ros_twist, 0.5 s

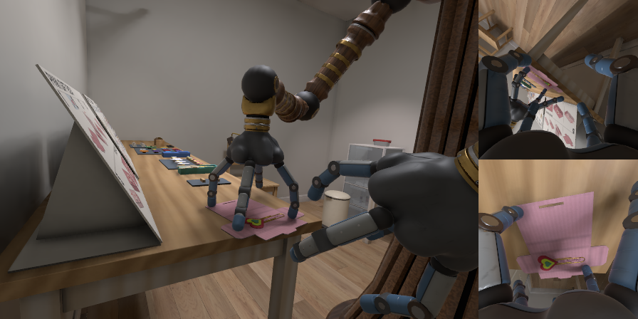R 600 -124 18, 0 0 -100, -82 57 0, 174, tips 0 -97 179, 146 0 158, 1 97 179, -143 0 160. L 566 117 50, 8 -71 -70, -8 69 -72, 140, tips 0 80 179, 80 0 179, 0 -80 179, -80 0 179. Camera 841 352 211, -39 -91 -15, -92 38 7

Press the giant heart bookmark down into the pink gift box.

right_twist: {linear: {x: -0.020, y: 0.015, z: 0.001}, angular: {x: 0.01, y: 0.00, z: -0.35}}
right_gripper: {position: 0.145}
right_thumb: {thumb_x: 0.000, thumb_y: 0.022, thumb_z: 0.002}
right_index: {index_x: -0.015, index_y: 0.000, index_z: 0.012}
right_middle: {middle_x: 0.005, middle_y: -0.034, middle_z: 0.004}
right_ring: {ring_x: 0.017, ring_y: 0.000, ring_z: 0.014}
left_twist: {linear: {x: 0.000, y: 0.000, z: 0.000}, angular: {x: 0.00, y: 0.00, z: 0.00}}
left_gripper: {position: 0.140}
left_thumb: {thumb_x: 0.000, thumb_y: 0.000, thumb_z: 0.000}
left_index: {index_x: 0.000, index_y: 0.000, index_z: 0.000}
left_middle: {middle_x: 0.000, middle_y: 0.000, middle_z: 0.000}
left_ring: {ring_x: 0.000, ring_y: 0.000, ring_z: 0.000}
